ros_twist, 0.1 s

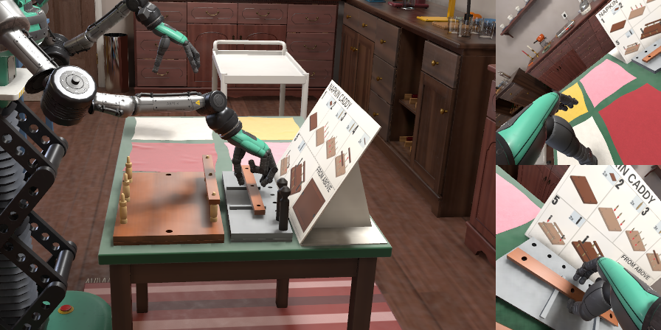R 592 -196 819, 0 -1 -100, 100 -1 0, 37, tips 15 21 124, 24 73 126, 6 73 125, -10 40 66, -22 39 60. L 417 262 992, 1 0 -100, -100 0 -1, 96, tips 15 12 123, 21 -106 124, 4 -106 125, -13 -107 122, -28 -104 102. Base. Camera 385 -1682 1406, 12 93 -34, 99 -12 3

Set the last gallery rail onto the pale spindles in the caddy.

right_twist: {linear: {x: 0.000, y: 0.002, z: -0.025}, angular: {x: 0.00, y: 0.00, z: 0.00}}
right_gripper: {position: 0.037}
right_thumb: {thumb_x: 0.000, thumb_y: 0.000, thumb_z: 0.000}
right_index: {index_x: 0.000, index_y: 0.000, index_z: 0.000}
right_middle: {middle_x: 0.000, middle_y: 0.000, middle_z: 0.000}
right_ring: {ring_x: 0.000, ring_y: 0.000, ring_z: 0.000}
right_little: {little_x: 0.000, little_y: 0.000, little_z: 0.000}
left_twist: {linear: {x: 0.000, y: 0.000, z: 0.000}, angular: {x: 0.00, y: 0.00, z: 0.00}}
left_gripper: {position: 0.096}
left_thumb: {thumb_x: 0.000, thumb_y: 0.000, thumb_z: 0.000}
left_index: {index_x: 0.000, index_y: 0.000, index_z: 0.000}
left_middle: {middle_x: 0.000, middle_y: 0.000, middle_z: 0.000}
left_ring: {ring_x: 0.000, ring_y: 0.000, ring_z: 0.000}
left_little: {little_x: 0.000, little_y: 0.000, little_z: 0.000}
cmd_vel: {linear: {x: 0.000, y: 0.000}, angular: {z: 0.00}}
